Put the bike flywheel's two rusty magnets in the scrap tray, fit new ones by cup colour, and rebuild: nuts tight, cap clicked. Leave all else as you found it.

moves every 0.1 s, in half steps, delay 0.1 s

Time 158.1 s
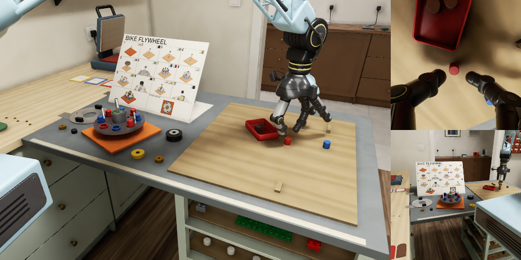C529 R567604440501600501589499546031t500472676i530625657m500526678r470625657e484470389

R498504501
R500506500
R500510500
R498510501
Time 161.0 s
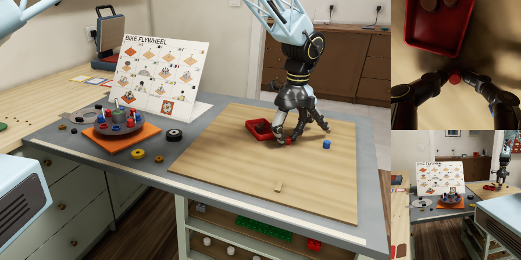C529 R567611440501600501588499547019t500477676i530625657m500520678r470625657e486474391

Rt500502499m500496498
Rt500506498i500496503m500489496r500497503
Rt500509496i500493506m500484493r500492506
Rt500510496i500493506m500484494r500491508
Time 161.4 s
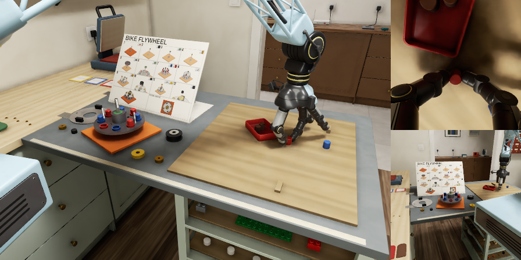C529 R567611440501600501588499547016t500479676i530622659m500518678r470624658e486474390

Rt500511496i500492506m500484494r500492506
Ri500492506m500483494r500492506
R498494501t500511496i500492506r500492506
R496486498500498500500i500492505m500483493r500492505
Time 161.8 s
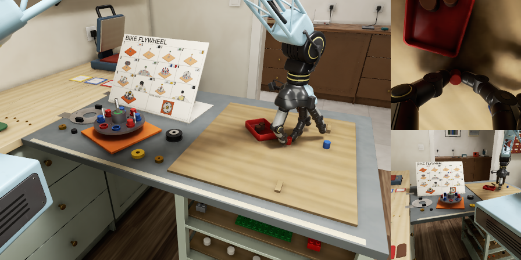C529 R567611440501600501588499547014t500480676i530613666m500517678r470613666e486474390

R481472495500490500500i500492505m500482493r500492505
R459462488500478500500t500512496i500492505
R424464478500460500500t500513495i500492504m500481492r500494504
R396474469500446500500t500514495m500479491r500495503
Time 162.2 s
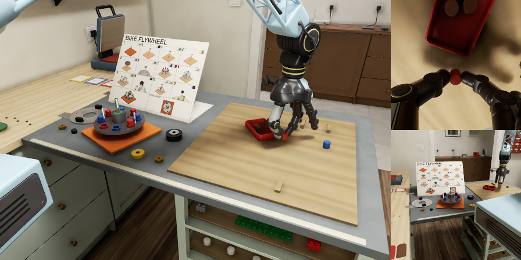C529 R561605438501600501582499557014t500480676i530604672m500517678r470605672e483468389

R381482467500440500500i500496502
R378486466498438501500i500495502r500499500
R380486465498438501500
R380486465498438501500r500499500
